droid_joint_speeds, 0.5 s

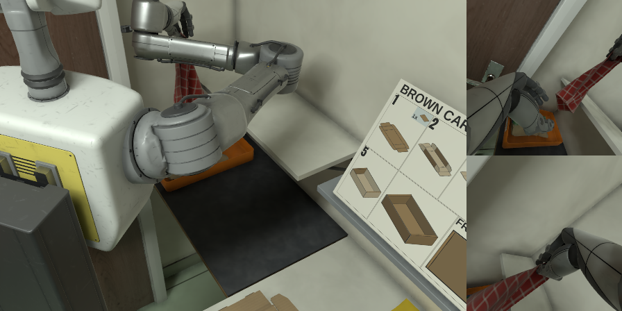R joints 79 29 -68 118 20 -104 77, 644 39 545, 47 -14 -87, 88 19 44, 0, tips 17 41 135, 26 54 136, 6 52 136, -11 51 131. L joints -5 18 -53 128 -57 -66 139, 474 71 333, 76 -57 -31, -60 -80 0, 41, tips 14 -22 134, 25 -80 135, 6 -79 135, -11 -80 131. Torso joints 906. Base. Camera -462 -523 1108, 72 27 -64, 34 -94 -1

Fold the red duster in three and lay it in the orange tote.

[0.00, 0.00, 0.00, 0.00, 0.00, 0.00, 0.00, 1.00, 0.000, 0.000, 0.000, 0.000, 0.000, 0.000, 0.000, 0.000, 0.000, 0.000, 0.000, 0.000, 0.09, -0.24, 0.04, -0.09, -0.10, -0.21, -0.06, 0.70, 0.001, -0.008, -0.001, 0.000, 0.006, -0.001, 0.000, 0.005, -0.001, 0.000, 0.002, 0.000, 0.001, 0.000, 0.000, 0.000]
